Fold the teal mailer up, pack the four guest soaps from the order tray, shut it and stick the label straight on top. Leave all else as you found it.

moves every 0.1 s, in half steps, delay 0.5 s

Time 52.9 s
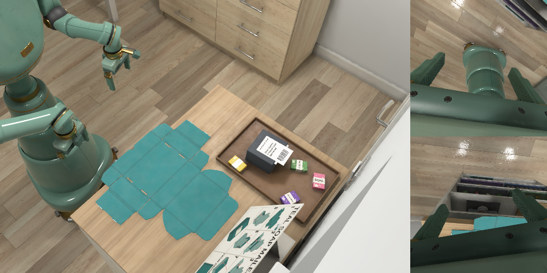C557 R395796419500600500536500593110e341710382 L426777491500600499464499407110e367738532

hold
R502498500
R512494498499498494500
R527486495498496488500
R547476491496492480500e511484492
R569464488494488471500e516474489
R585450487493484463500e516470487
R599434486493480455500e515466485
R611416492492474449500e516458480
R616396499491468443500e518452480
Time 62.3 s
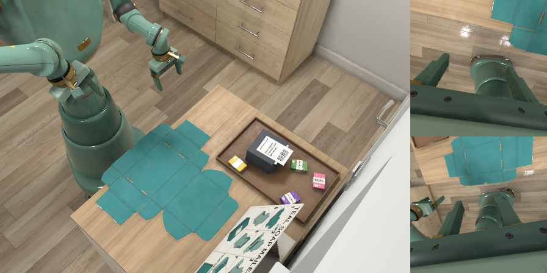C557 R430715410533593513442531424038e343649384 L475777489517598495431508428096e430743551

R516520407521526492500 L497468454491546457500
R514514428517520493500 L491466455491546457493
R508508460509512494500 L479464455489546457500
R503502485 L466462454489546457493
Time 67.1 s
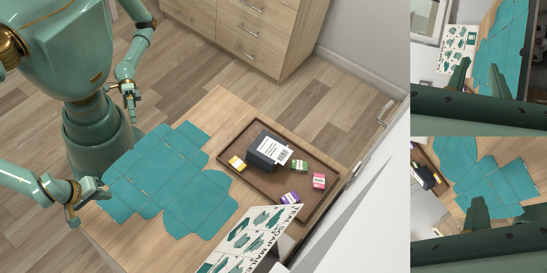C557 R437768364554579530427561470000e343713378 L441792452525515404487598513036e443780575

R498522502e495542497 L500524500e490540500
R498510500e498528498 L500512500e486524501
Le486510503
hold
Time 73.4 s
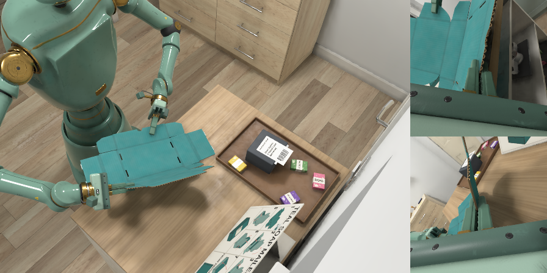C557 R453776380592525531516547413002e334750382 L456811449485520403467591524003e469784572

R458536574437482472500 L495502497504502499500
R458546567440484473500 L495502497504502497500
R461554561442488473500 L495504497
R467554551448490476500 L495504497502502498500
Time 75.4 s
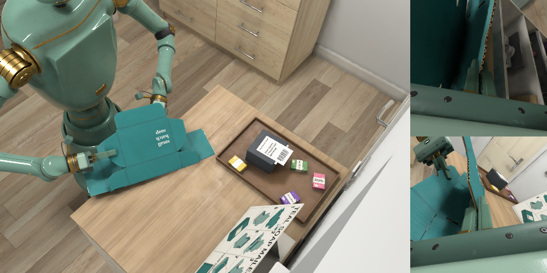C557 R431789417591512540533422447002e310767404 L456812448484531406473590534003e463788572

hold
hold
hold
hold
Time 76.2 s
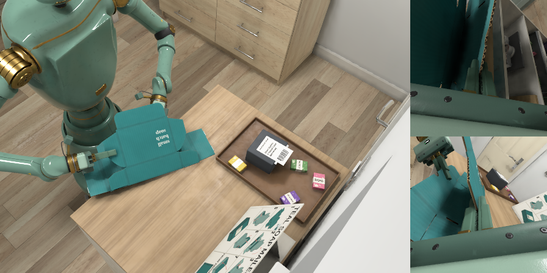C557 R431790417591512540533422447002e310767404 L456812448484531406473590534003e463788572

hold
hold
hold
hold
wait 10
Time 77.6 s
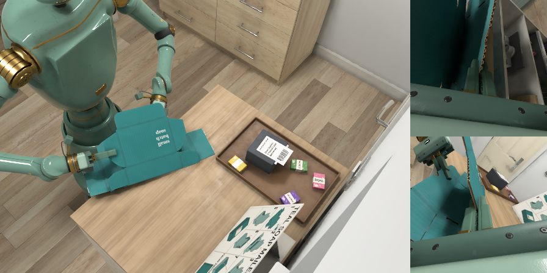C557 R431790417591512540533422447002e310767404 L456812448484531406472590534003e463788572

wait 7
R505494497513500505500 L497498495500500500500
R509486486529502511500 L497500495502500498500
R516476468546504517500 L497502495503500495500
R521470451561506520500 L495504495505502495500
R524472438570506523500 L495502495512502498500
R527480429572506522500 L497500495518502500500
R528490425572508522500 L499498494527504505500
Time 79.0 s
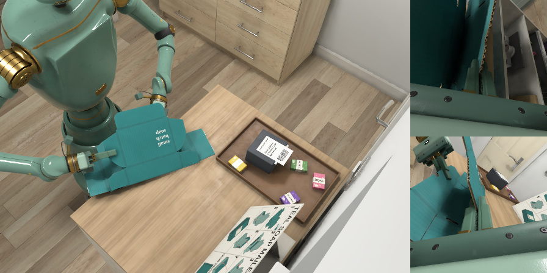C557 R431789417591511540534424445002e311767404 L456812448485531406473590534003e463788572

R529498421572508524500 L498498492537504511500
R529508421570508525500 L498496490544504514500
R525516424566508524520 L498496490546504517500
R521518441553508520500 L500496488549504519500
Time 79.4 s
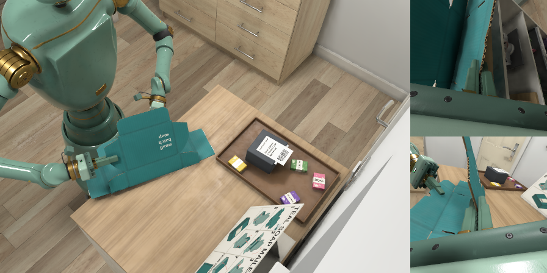C557 R435784407591508541540456419002e315763398 L455813448486535407475589538003e461790571

R512516457538506515500 L502496487549502519500
R490510469522504508500 L504494489549500519500
R468506474511502506500 L503496493544498518500
R452506473510502510500 L495496497538492515500
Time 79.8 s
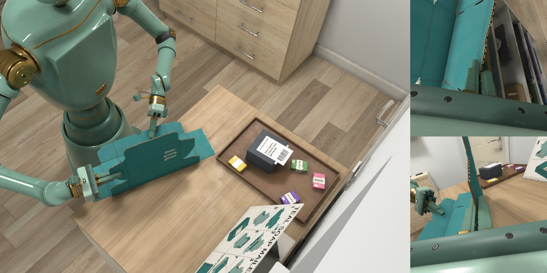C557 R440783391592503539539508408002e324763393 L456812446483555418472577558003e466788564

R447510472516500517487 L487496505533486514500
R463518477527498531500 L480498510527480511500
R487526484534496546480 L476500513520476510500e502496491
R506534491538494558500 L473500516518474511500
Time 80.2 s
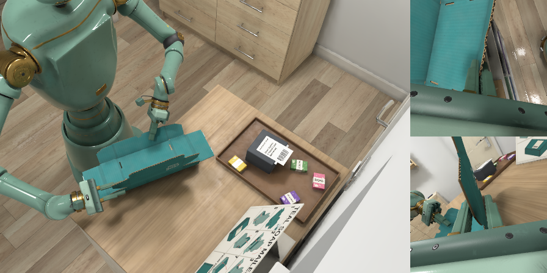C557 R442786381593501537533538414022e329764391 L456811444472576441464549579003e475780548

R515544493537494562500 L475498515516474511500
R523552493534494567500 L473500516517472513500
R530556498530494567500 L474500513517474513500
R538558505526494568500 L478500513515476513500
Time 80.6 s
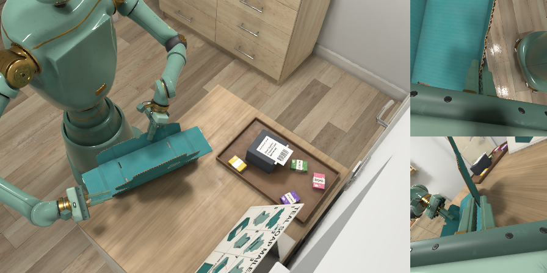C557 R433789375592510537527553420008e324757389 L454810445468584457452525584003e478776540

R536556509521494565500 L482500510513480512500e498502498
R530542508517496554500 L487500507507488507500e506494499
R520526506509498537500 L493500504505496503500e508490498
R509514504504498518500 L496500503502498502500e506492499
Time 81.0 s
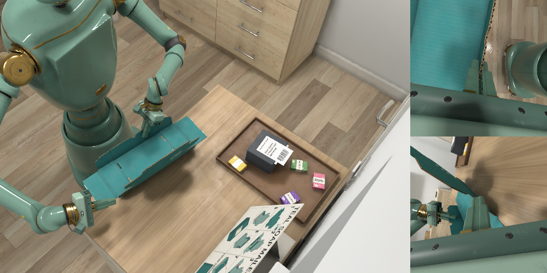C557 R436798374580536548501579438000e334753383 L448810448470587460434511575003e477777540

L498500502
hold
hold
hold
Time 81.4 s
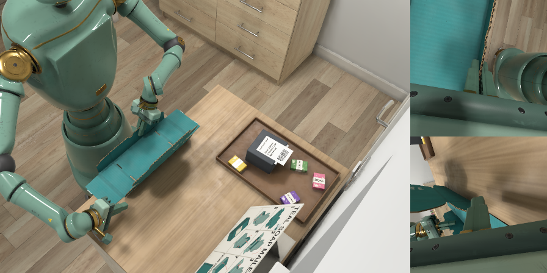C557 R443810375556558559466581452000e355755381 L444810450469587462424501565003e476778539

L503500504497506496500
L505502507490512490500
L511502514480524482500
L516504517473532475500
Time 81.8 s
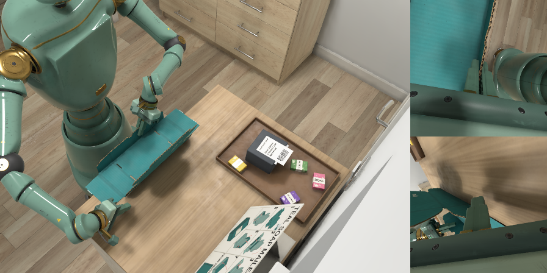C557 R444811375551561560461579453000e360754381 L444810450469587462423501564003e477777540

L518506519466536474500
L520508516464534475500
L520508516460534475500
L520510516459532478500
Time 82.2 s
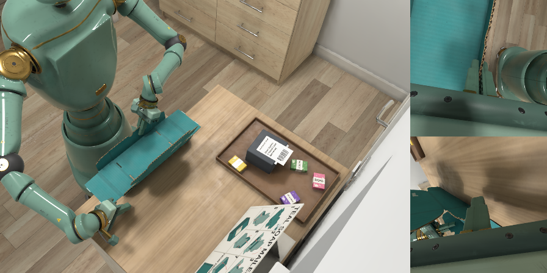C557 R444811375551561560461579453000e360754381 L445810451472587460428508569003e477777541

L517512515457530480500
L515514515455528480500
L513514514454522483500
L509516513452518485500
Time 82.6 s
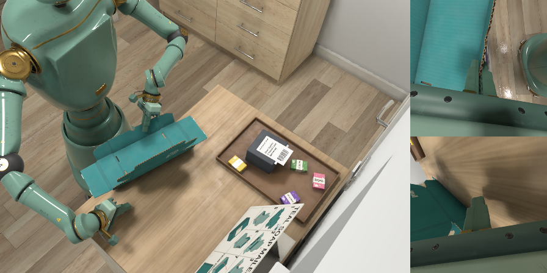C557 R444811375551561560461579453000e360754381 L449811454476580446451539578003e479777552

L504516509452512485500e483502546
L502516508454506487500
L501516506465502489500e493498518
L503514505474500491500e482510512
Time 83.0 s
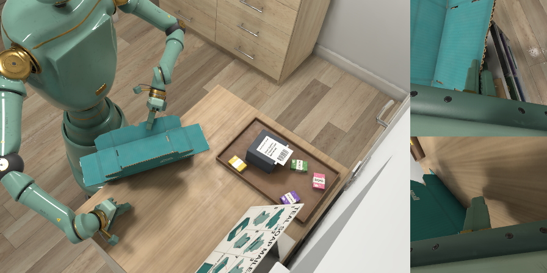C557 R444811375551561560461579453000e360754381 L453812457474563427476569568003e475779568

L505514505478500494500e457530511
L505514503478494494500e429550514
L498514498478482494500e413554513
L487514495485472495500
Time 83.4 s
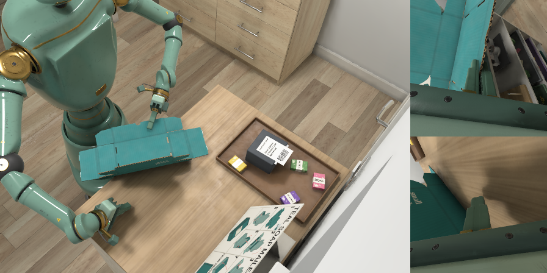C557 R444811375551561560461579453000e360755381 L453815459472536411489591540003e472779578

L477508488496464501500
L473502485503460505500e540486484
L476498482508460511500e550484465
L476498480517458515500e521504453
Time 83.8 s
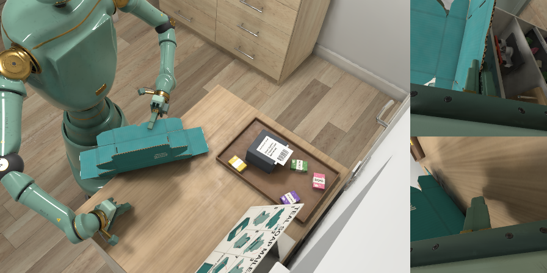C557 R444811375551561560461579453000e360754381 L453816459476520405494597522003e463785581

L478496482525462524500e506512448
L481494485535472532500e504512448
L487490488540482539500e518502445
L490488492544490544500e529492443
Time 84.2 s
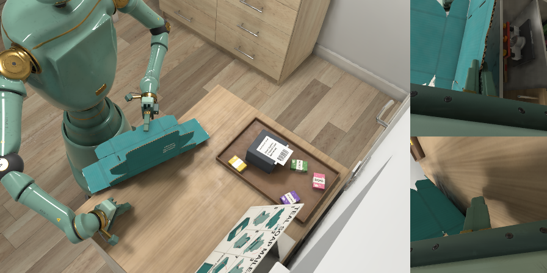C557 R444811375551562560461579453000e360754381 L449817456503517401490598517003e457789580

L491486496544494548500e535484440
L491486496545494552500e536480436
L493488495545494552500
L495488497545494552500
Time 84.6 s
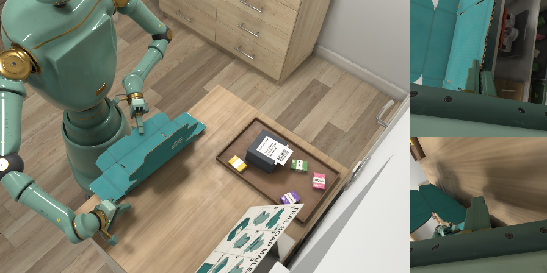C557 R444811375551561560461579453000e360754381 L445815452521540411467589532003e460791570

L497492496543496553500
L498494498543498551500
L500494498535500544500
L500494498527500531500
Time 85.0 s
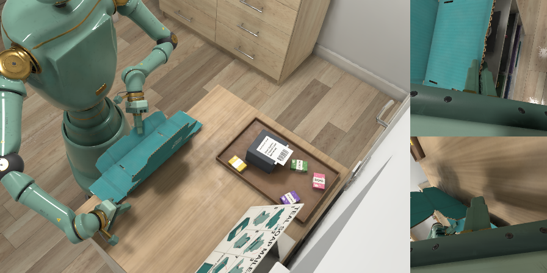C557 R444811375551561560461579453000e360754381 L444812451506571430439558553003e467788558

L500498498516498517500
hold
hold
R507502517498500502500
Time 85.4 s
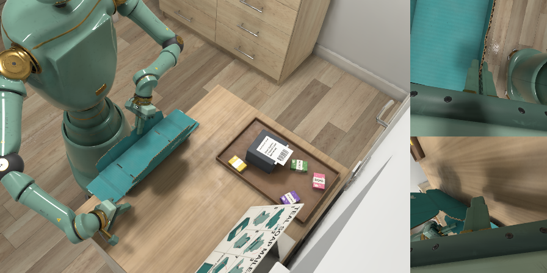C557 R444811375551562560461579453000e360754381 L443810451478586454424515564003e474781545

R513504536497500505500 L500504500
R509504557491500508500 L500506500500500502500
R496500570489500508500 L500508500
R476486574496500501500 L500506500500498502500
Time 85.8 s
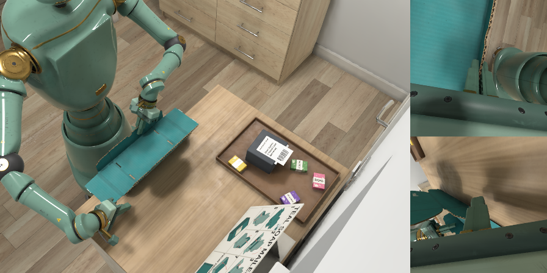C557 R444811375551562560461579453000e360754381 L443810451469587462423501564003e477777540

R463474571507500493500
R476472574505500487500
R502476579499500484500
R529486574493498483500
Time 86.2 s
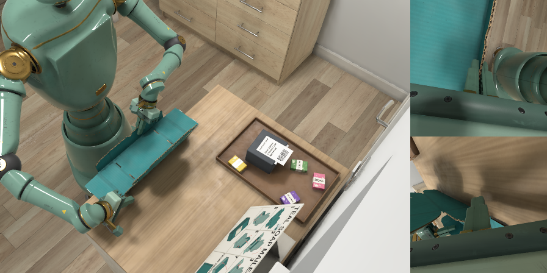C557 R446812384548566557457575449000e358754381 L443810451469587462424500564003e477777540

R547496560491498484500
R551506541491498487500
R543508520494500491500
R517504503498500498500
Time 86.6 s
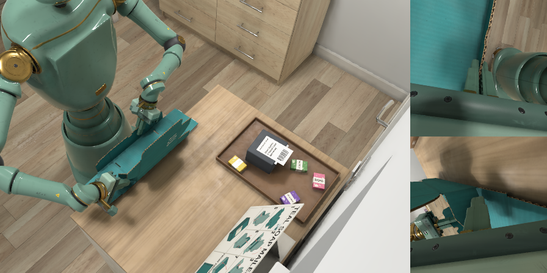C557 R441808399552563557462578450000e345752381 L443811451468587462424500564003e477778541

R484500493501500504500
R439506482503502516500
R399514475504502528500
R376520472502502528500
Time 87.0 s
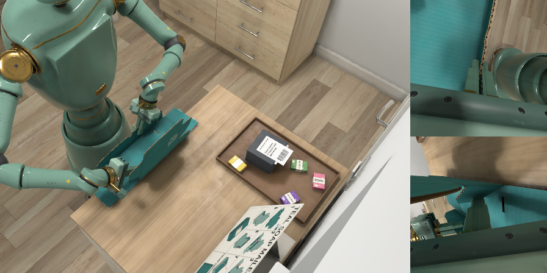C557 R450808410558561554470578445000e347755382 L443810451469587462423500563003e477777541

R371520475500500520500
R369512486500498512500
R374504503
R399500535
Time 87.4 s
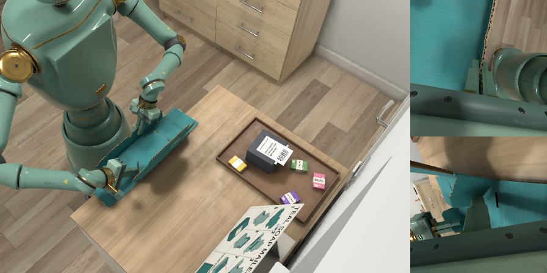C557 R443809408554564554464576446000e346754381 L443810451469587462423500564003e477777541

R435500560500500500500 L500502500
R497500558
R552502535
R580500500e552548485
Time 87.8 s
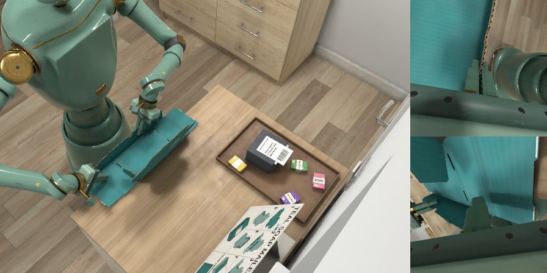C557 R417812404546571554455571446000e329743382 L443810451469587462423500564003e477777541

R581500478
R584500489
R582502514
R570502545
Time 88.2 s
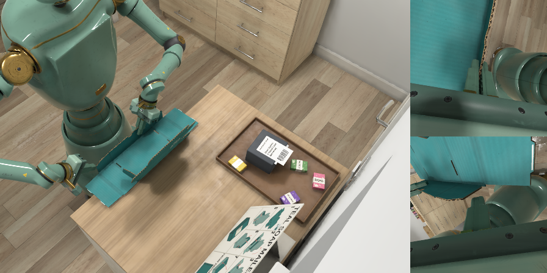C557 R409812414546571554455571446000e320735384 L443810451469587462423500564003e477777541

R551500563
R525498564
R507500554
R498500529
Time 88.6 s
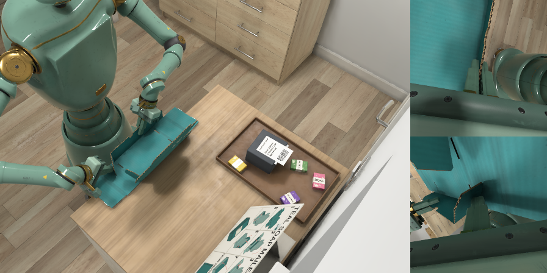C557 R425812413545571554455571446000e332745381 L444810451470587461422501562003e477778541

R498498511
hold
hold
R497500496
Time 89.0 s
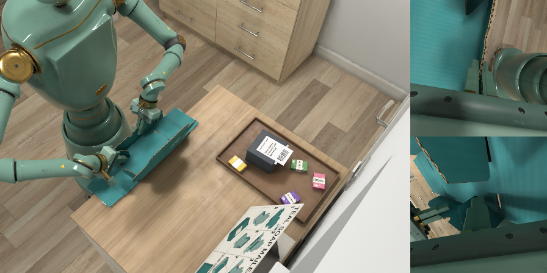C557 R435812424546571554455571446000e341752381 L444810451469587462423500563003e477778541

R493500487
R484498448
R468496411 L498502500498500500500
R441494398502500498500 L496504501492500491500
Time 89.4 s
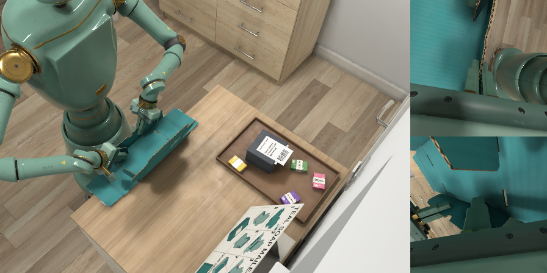C557 R434812427546571554455571446000e342752381 L443810451469587462423500564003e477778541

R415492403505500497500 L495504503486500482500
R398492410507500495500 L493504505479500476500
R398496416508498490500 L491506508476500472500
R408510427507498486500 L491506508476500472500
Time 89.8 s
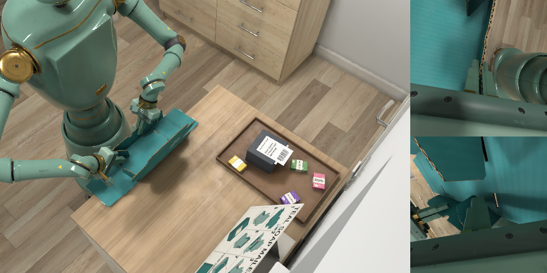C557 R432812420546571554455571446000e340751381 L443810451469587462423500564003e477778541

R420528438502498481500 L493506505476500470500
R447554470490498471500 L493506505476500470500
R476570501480498461500 L493506505476500470500
R504564530480498463500 L495506505481500477500
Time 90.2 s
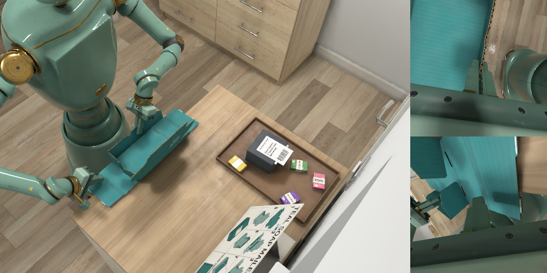C557 R414811399548567556457574449000e327741382 L442811451482585451424519562003e475780544

R526544550484498473500 L497504505487500484500
R543514563495498485500
R550488567506500499500
R551466561517500515500 L498500500500500500500
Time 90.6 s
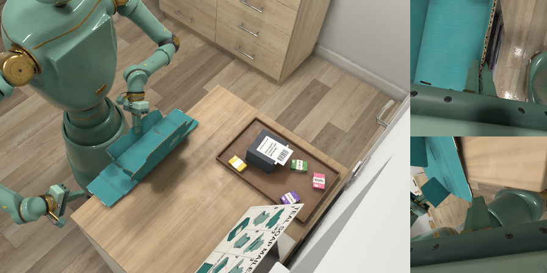C557 R400819389558559556471579447000e320737384 L441812453500577436431546556003e469786552

R547450550526498527500
R540444529525500534500
R537446511517500535500
R540452504502500530500 L498502502
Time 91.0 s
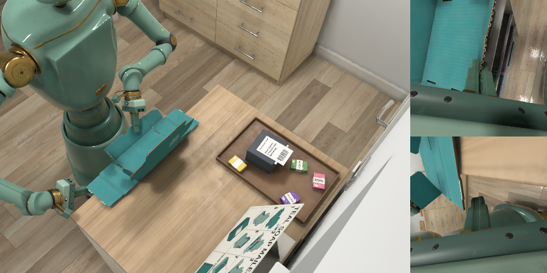C557 R406826400567552553485579441000e321744385 L440813453507571430437557552003e466789556

R548460505488500523500
R555468507481500518500e540496486
R559476511482500514500e550502486
R558486517486500511500e553508487
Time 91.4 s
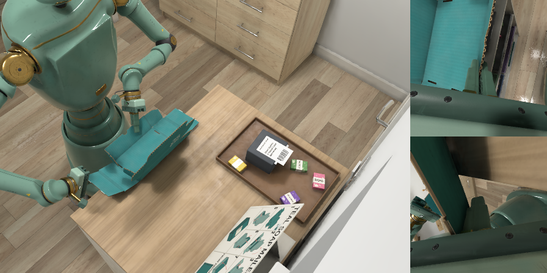C557 R415816408557555561469583454000e325744383 L440812453508571430437558551003e466789556

R553496522488500511500 L492508500
R544508528486500513500
R536514525486500513500
R524512518490502510500
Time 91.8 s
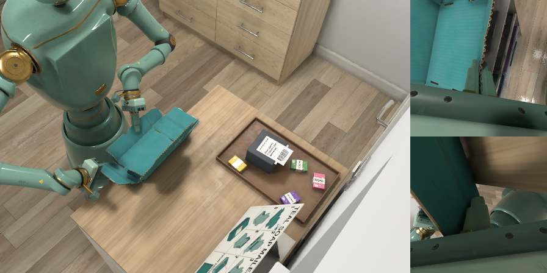C557 R425808409547568556456573448000e331742381 L441812453510570429436559549003e465789556

R514506509
R509504504498500500500
R507504503
hold
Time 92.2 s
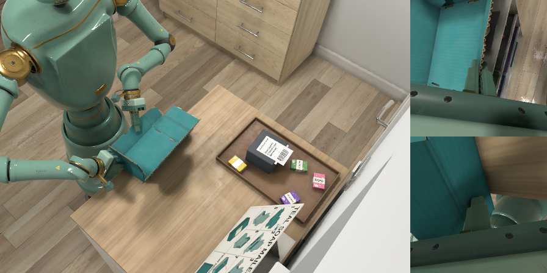C557 R434807414541577549451564441000e342744379 L441812453510569429435559548003e464790557

hold
hold
hold
hold
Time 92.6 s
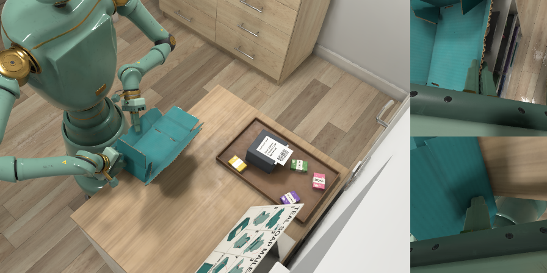C557 R436808415538580546448559438000e346744378 L441812453510569429436559548003e465789557

hold
hold
hold
hold
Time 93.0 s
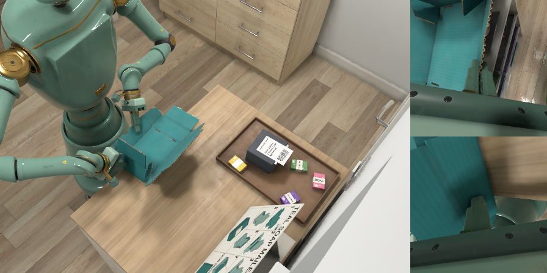C557 R436808415538580546448560438000e346745378 L441812453510569429436559548003e465789557

hold
hold
hold
R496500493507502493500
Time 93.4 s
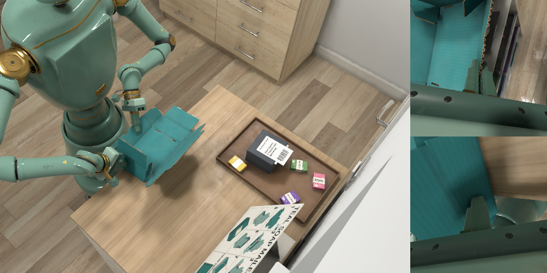C557 R436808415538580546448560438000e346745378 L441812453510569429436559548003e465789557

R486496480517500484500
R470492463526500476500 L492508500
R458488445531500469500 L496508501504506499500
R462482434524498458500 L498514500501504496500
